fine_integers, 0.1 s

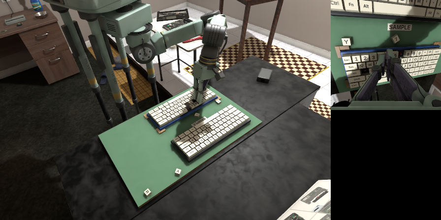R 598 -69 68, -7 -25 -97, -27 -93 26, 2. Base. Camera 949 -620 635, -51 51 -69, 77 63 -10
59758,-6944,6850,28537,-4012,-491,193,0,0,0

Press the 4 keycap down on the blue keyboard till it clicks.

60381,-10037,7887,30266,-2332,-177,2734,3,4,0
